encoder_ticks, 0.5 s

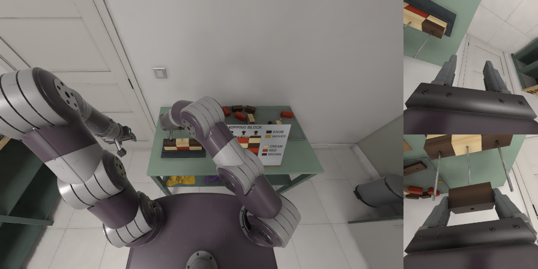R joints -44 57 -11 94 118 -29 -86, 533 133 305, 58 -3 -82, -2 100 -5, 85. L joints 29 23 -8 137 32 8 -43, 399 359 357, 35 11 -93, -29 96 0, 56. Torso joints 895. Base. Head 0 54. Camera 16 2 941, 58 0 -81, 0 -100 0
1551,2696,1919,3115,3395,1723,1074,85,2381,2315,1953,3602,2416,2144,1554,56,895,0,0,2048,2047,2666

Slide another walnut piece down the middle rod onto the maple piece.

1570,2783,1960,3066,3288,1794,1202,75,2381,2314,1954,3603,2417,2144,1552,56,895,0,0,2048,2048,2666
